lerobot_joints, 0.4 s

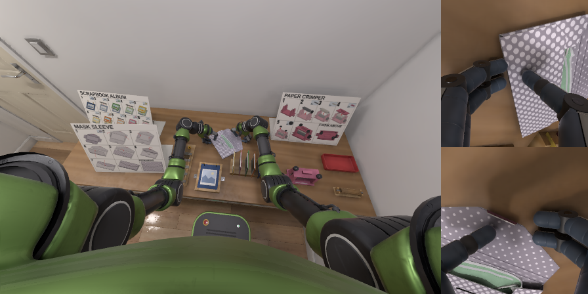R joints -9 24 67 38 -66 115, 651 -67 1, 8 5 -100, -42 -90 -8, 37, tips 0 -28 130, 12 27 131, -12 26 130. L joints 3 14 80 57 -77 103, 604 115 22, 11 -30 -95, 33 -89 32, 16, tips 0 17 145, 12 -16 147, -12 -16 147. Torso joints 637. Base. Head 6 60. Camera 99 7 826, 50 5 -87, 10 -99 0
{"right_j1.pos": -8.6, "right_j2.pos": 23.6, "right_j3.pos": 67.5, "right_j4.pos": 37.9, "right_j5.pos": -65.8, "right_j6.pos": 114.6, "right_grip.pos": 30, "right_thumb_x.pos": 0.0, "right_thumb_y.pos": -28.0, "right_thumb_z.pos": 129.5, "right_index_x.pos": 11.5, "right_index_y.pos": 27.2, "right_index_z.pos": 130.8, "right_middle_x.pos": -11.5, "right_middle_y.pos": 26.0, "right_middle_z.pos": 130.1, "left_j1.pos": 2.9, "left_j2.pos": 14.5, "left_j3.pos": 79.5, "left_j4.pos": 56.6, "left_j5.pos": -77.2, "left_j6.pos": 102.8, "left_grip.pos": 13, "left_thumb_x.pos": 0.0, "left_thumb_y.pos": 17.3, "left_thumb_z.pos": 145.5, "left_index_x.pos": 11.5, "left_index_y.pos": -16.3, "left_index_z.pos": 146.7, "left_middle_x.pos": -11.5, "left_middle_y.pos": -16.3, "left_middle_z.pos": 146.6, "t1.pos": 637.5, "forward.pos": 0.0, "left.pos": 0.0, "turn_left.pos": 0.0, "pan.pos": 5.9, "tilt.pos": 60.0}

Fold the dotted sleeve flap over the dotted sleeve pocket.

{"right_j1.pos": -9.0, "right_j2.pos": 23.0, "right_j3.pos": 68.4, "right_j4.pos": 37.6, "right_j5.pos": -65.7, "right_j6.pos": 115.2, "right_grip.pos": 31, "right_thumb_x.pos": 0.0, "right_thumb_y.pos": -28.0, "right_thumb_z.pos": 129.1, "right_index_x.pos": 11.5, "right_index_y.pos": 27.0, "right_index_z.pos": 130.6, "right_middle_x.pos": -11.5, "right_middle_y.pos": 29.0, "right_middle_z.pos": 132.0, "left_j1.pos": 2.7, "left_j2.pos": 14.5, "left_j3.pos": 79.0, "left_j4.pos": 56.2, "left_j5.pos": -76.9, "left_j6.pos": 102.6, "left_grip.pos": 1, "left_thumb_x.pos": 0.0, "left_thumb_y.pos": 11.9, "left_thumb_z.pos": 143.7, "left_index_x.pos": 11.5, "left_index_y.pos": -6.6, "left_index_z.pos": 143.6, "left_middle_x.pos": -11.5, "left_middle_y.pos": -15.9, "left_middle_z.pos": 147.3, "t1.pos": 637.1, "forward.pos": 0.0, "left.pos": -0.1, "turn_left.pos": 0.0, "pan.pos": 5.8, "tilt.pos": 60.0}
